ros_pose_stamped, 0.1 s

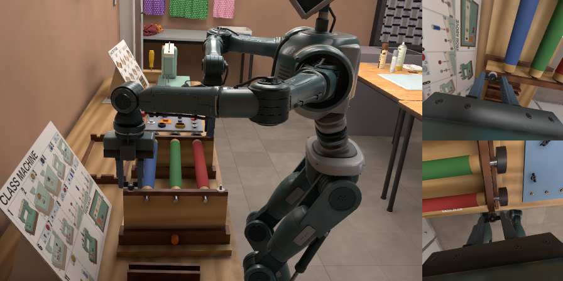R 347 94 183, 1 0 -100, 30 -96 0, 33. L 492 489 183, 0 -2 -100, -99 -16 0, 33. Base. Camera 240 1362 651, 7 -93 -37, -99 -10 5
right_pose: {position: {x: 0.3469, y: 0.0942, z: 0.1835}, orientation: {x: 0.989, y: 0.150, z: 0.006, w: 0.001}}
right_gripper: {position: 0.0330}
left_pose: {position: {x: 0.4917, y: 0.4895, z: 0.1828}, orientation: {x: 0.760, y: -0.650, z: 0.005, w: 0.007}}
left_gripper: {position: 0.0330}
base: {forward: 0.0000, left: 0.0000, turn_left: 0.000}

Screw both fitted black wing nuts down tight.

right_pose: {position: {x: 0.3479, y: 0.0938, z: 0.1835}, orientation: {x: 0.995, y: -0.103, z: 0.007, w: -0.001}}
right_gripper: {position: 0.0274}
left_pose: {position: {x: 0.4927, y: 0.4891, z: 0.1827}, orientation: {x: 0.570, y: -0.822, z: 0.007, w: 0.006}}
left_gripper: {position: 0.0276}
base: {forward: 0.0000, left: -0.0001, turn_left: 0.000}
